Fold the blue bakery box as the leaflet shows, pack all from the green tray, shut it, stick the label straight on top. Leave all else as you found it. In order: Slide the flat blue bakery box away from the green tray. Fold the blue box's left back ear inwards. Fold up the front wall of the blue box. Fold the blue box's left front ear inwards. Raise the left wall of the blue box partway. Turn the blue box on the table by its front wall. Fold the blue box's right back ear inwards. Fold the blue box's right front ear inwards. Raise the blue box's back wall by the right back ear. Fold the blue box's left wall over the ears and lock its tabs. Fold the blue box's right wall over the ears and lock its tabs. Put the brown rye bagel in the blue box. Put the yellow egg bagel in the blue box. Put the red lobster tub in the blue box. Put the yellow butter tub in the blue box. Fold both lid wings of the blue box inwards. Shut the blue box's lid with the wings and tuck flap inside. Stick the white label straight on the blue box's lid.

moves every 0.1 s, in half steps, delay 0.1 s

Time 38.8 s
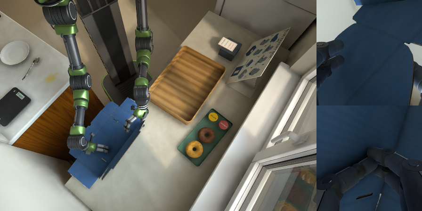C568 R408827306569572495572431496000t500502641i512506647m488506647e379766394 L450796330455539420561579505066t500543646i512459647m488459647e468768459

L419496560481518468500
L424508559483514472500
L430514553484512476500
L450512537490508483500
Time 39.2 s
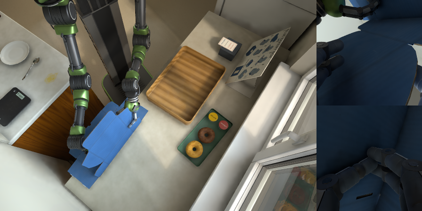C568 R408827306569572495572431496000t500502641i512506647m488506647e379766394 L437796340455539420574566490066t500542646i512459647m488459647e463773470

L478506516497504494500t500496499
L522496484505496509500
L561488454514490524500
L585488436519484534500
